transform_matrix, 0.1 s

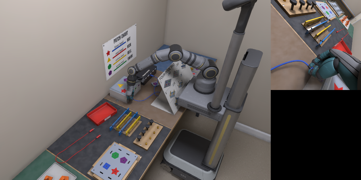R 489 282 48, 0 -26 -97, -5 96 -26, 4, tips 15 30 105, 22 46 105, 6 47 106. Base. Camera -158 1238 1093, 41 -64 -64, -84 -54 -1
matrix: -0.999 -0.046 0.004 0.489 -0.045 0.964 -0.260 0.282 0.008 -0.260 -0.966 0.048; gripper: 0.004; thumb: 0.015 0.030 0.105; index: 0.022 0.046 0.105; middle: 0.006 0.047 0.106
base: 0.000 0.000 0.000

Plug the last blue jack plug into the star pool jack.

matrix: -0.999 -0.039 0.011 0.500 -0.041 0.965 -0.261 0.279 0.000 -0.261 -0.965 0.049; gripper: 0.000; thumb: 0.016 0.054 0.094; index: 0.018 0.035 0.100; middle: 0.004 0.035 0.100
